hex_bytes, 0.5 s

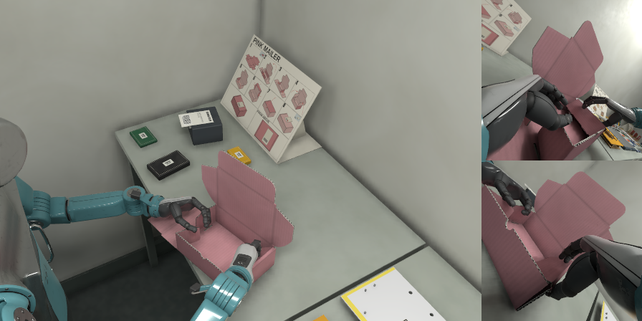R 26 964 678, 19 92 34, 29 -39 88, 63, tips 13 8 125, 21 86 125, 5 87 125. L -111 958 813, 56 6 -82, -82 13 -55, 20, tips 14 -31 124, 21 -66 126, 4 -66 126. Base. Camera 1037, 0 66 75, 100 0 0

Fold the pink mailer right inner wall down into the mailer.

8048088499C38817CF83A8088017F18008008008017F27FF800800800800800800B6D80B82D7FD800800800800800800800800800
